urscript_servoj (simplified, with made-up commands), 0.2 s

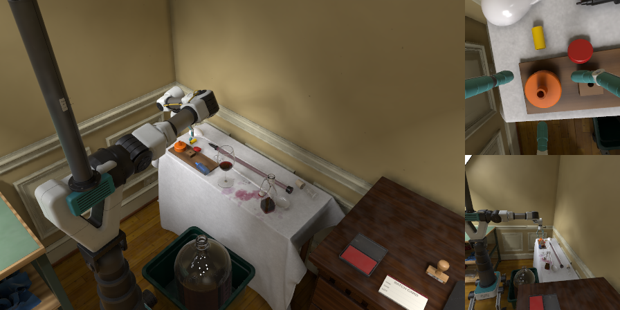R joints 17 93 -40 86 84 -58 -138, 404 -774 797, 10 -16 -98, -72 67 -18, 88, tips 0 -50 200, 43 25 200, -43 25 200. Torso joints 336. Base. Camera -787 329 1992, 47 -61 -64, -79 -62 2
servoj([0.3032, 1.6146, -0.7025, 1.4964, 1.4726, -1.0150, -2.4130])
rq_move(127)
set_thumb([0.000, -0.050, 0.200])
set_index([0.043, 0.025, 0.200])
set_middle([-0.043, 0.025, 0.200])
set_torso([0.336])
set_base([0.000, 0.000, 0.0000])

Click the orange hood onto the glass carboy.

servoj([0.2920, 1.5892, -0.7117, 1.4830, 1.4458, -0.9894, -2.4018])
rq_move(126)
set_thumb([0.000, -0.051, 0.200])
set_index([0.044, 0.025, 0.200])
set_middle([-0.044, 0.025, 0.200])
set_base([0.000, 0.000, 0.0003])
